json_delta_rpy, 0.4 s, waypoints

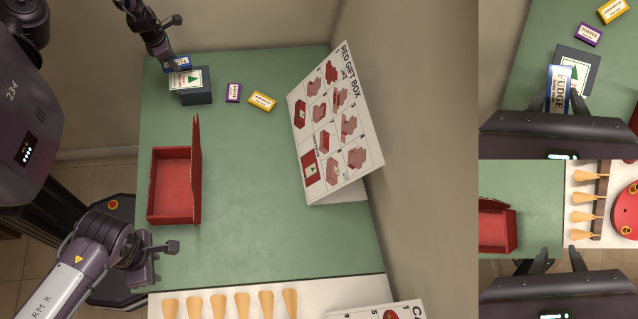R 367 -189 202, 13 -1 -99, 28 -96 5, 40. L 278 490 137, 28 13 -95, 40 -92 -1, 44. Base. Camera 582 -316 1055, -5 45 -89, 99 10 0

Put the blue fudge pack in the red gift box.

{"right": {"position": {"x": 0.8, "y": -0.2, "z": -0.5}}, "left": {"position": {"x": 22.7, "y": -145.0, "z": -16.9}, "rotation": {"roll": -0.3, "pitch": 0.1, "yaw": -9.9}, "grip": 0.30}}
